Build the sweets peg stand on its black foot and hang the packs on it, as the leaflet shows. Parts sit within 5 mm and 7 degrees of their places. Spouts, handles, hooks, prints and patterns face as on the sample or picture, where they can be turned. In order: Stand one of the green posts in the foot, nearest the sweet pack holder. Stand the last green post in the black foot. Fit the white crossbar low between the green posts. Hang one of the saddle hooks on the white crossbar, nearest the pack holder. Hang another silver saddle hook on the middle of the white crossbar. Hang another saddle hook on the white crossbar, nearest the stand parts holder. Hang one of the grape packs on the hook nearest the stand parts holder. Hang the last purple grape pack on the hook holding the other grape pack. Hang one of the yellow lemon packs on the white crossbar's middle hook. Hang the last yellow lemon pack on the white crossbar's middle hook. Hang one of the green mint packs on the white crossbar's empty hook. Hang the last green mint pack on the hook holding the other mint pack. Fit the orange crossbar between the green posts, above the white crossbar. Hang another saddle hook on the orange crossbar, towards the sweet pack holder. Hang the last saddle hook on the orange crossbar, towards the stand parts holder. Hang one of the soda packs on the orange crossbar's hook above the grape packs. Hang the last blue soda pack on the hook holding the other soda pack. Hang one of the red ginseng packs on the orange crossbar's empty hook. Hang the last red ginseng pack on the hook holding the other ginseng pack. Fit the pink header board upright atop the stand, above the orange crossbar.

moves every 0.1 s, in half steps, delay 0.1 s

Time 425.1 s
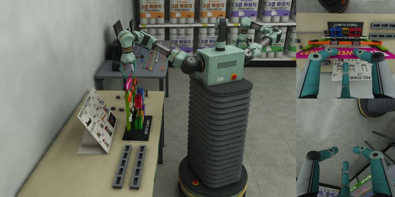C526 R694686850494600502401494509044t500470647i526515647m474515646e737641792 L468664673506600499542497409044t500530646i526485646m474485647e490622735

L521462427
L529474401e477488424
L533478387e475492412
L534480381e477492404
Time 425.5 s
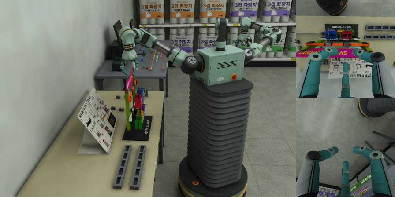C526 R694686850494600502401494509044t500470647i526515647m474515646e737641792 L472658660506600500542497409044t500530646i526485646m474485647e487619723

L534480381e484488400
L536480382
L535478387e512458403
L535478387e546420404
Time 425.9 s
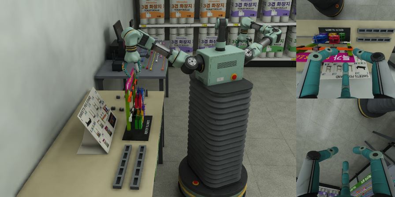C526 R694686850494600502401494509044t500470647i526515647m474515646e737641792 L478655640506600500542498409044t500530646i526485646m474485647e486615706

L536478385e577394399
L537478380e593394387
L539478377e596412378
L536478378e595434372
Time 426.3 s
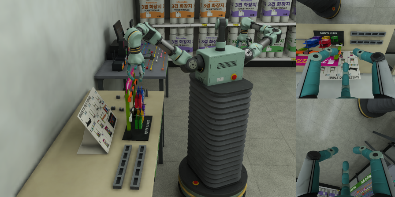C526 R694686850494600502401494509044t500470647i526515647m474515646e737641792 L484652622506600501542498409044t500530646i526485646m474485647e500599687

L534478381e589458374
L529480394e578478385
L525482408e564494401
L521486427e549502420
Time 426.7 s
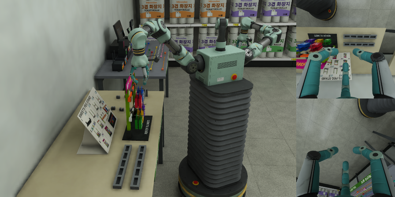C526 R694686850494600502401494509044t500470647i526515647m474515646e737641792 L490649604506600500542498409044t500530646i526485646m474485647e514593667

L518488441e536508438
L512492463
hold
L502498492
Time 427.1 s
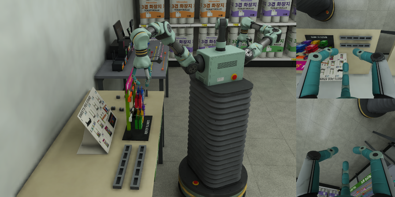C526 R694686850494600502401494509044t500470647i526515647m474515646e737641792 L492647596506600500542497409044t500530646i526485646m474485647e519594659

hold
hold
hold
hold
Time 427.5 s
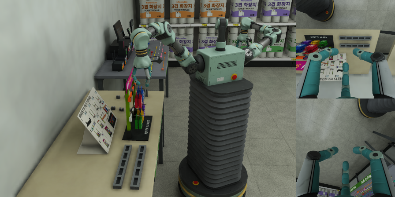C526 R694686850494600502401494509044t500470647i526515647m474515646e737641792 L492647596506600499542497409044t500530646i526485646m474485647e519595659

hold
hold
hold
hold
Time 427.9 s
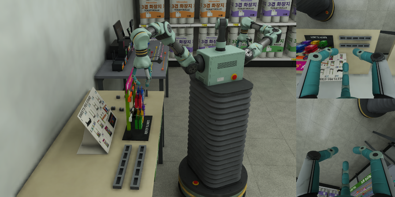C526 R694686850494600502401494509044t500470647i526515647m474515646e737641792 L492647596506600499542497409044t500530646i526485646m474485647e519595659

hold
hold
hold
hold
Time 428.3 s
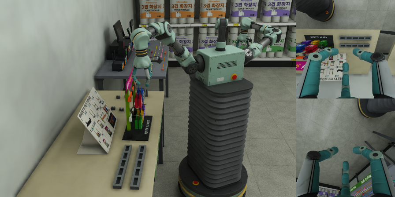C526 R694686850494600502401494509044t500470647i526515647m474515646e737641792 L492647596506600499542497409044t500530646i526485646m474485647e519595659

done
